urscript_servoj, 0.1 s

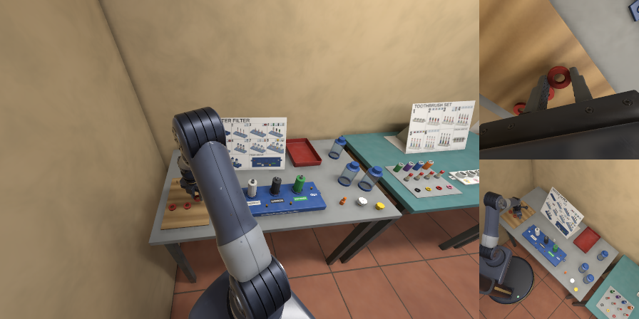R joints 7 47 88 0 45 49, 521 -54 41, 0 0 -100, -83 -56 0, 34. Torso joints 527. Base. Camera 7 101 731, 58 -47 -67, -63 -78 0
servoj([0.1193, 0.8257, 1.5272, 0.0033, 0.7916, 0.8549])
rq_move(175)
set_torso([0.527])
set_base([0.000, 0.000, 0.0000])

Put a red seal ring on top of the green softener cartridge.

servoj([0.1555, 0.7247, 1.5481, 0.0021, 0.8724, 0.7835])
rq_move(254)
